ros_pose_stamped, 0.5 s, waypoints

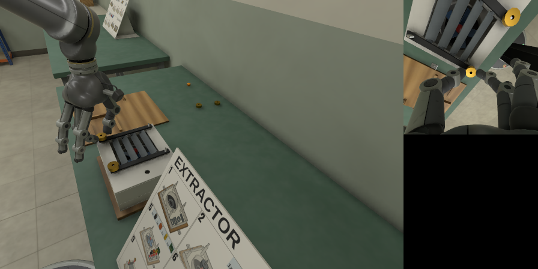R 409 141 117, -3 -2 -100, -89 -45 4, 22, tips 0 -23 175, 30 95 176, 0 22 178, -30 95 176. Base. Camera 344 -406 511, 48 62 -63, 81 -58 5
pose: {position: {x: 0.4090, y: 0.1414, z: 0.1173}, orientation: {x: 0.852, y: -0.524, z: -0.009, w: 0.018}}
gripper: {position: 0.0218}
thumb: {thumb_x: 0.0000, thumb_y: -0.0231, thumb_z: 0.1754}
index: {index_x: 0.0303, index_y: 0.0950, index_z: 0.1764}
middle: {middle_x: 0.0000, middle_y: 0.0221, middle_z: 0.1785}
ring: {ring_x: -0.0303, ring_y: 0.0948, ring_z: 0.1765}
base: {forward: 0.0000, left: 0.0000, turn_left: 0.000}

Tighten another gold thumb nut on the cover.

pose: {position: {x: 0.4088, y: 0.1412, z: 0.1171}, orientation: {x: 0.999, y: -0.051, z: 0.000, w: 0.019}}
gripper: {position: 0.0308}
thumb: {thumb_x: 0.0000, thumb_y: -0.0281, thumb_z: 0.1754}
index: {index_x: 0.0303, index_y: 0.0971, index_z: 0.1754}
middle: {middle_x: 0.0000, middle_y: 0.0261, middle_z: 0.1776}
ring: {ring_x: -0.0303, ring_y: 0.0968, ring_z: 0.1755}
